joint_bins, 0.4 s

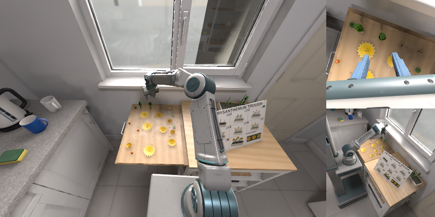R joints 0 56 45 72 -48 50 25, 700 289 177, 29 14 -95, 45 -89 0, 48. Torso joints 535. Base. Head 3 46. Camera 4 155 767, 70 3 -72, 5 -100 0

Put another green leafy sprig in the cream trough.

107 171 119 69 126 131 109 111 128 128 128 128 128 128
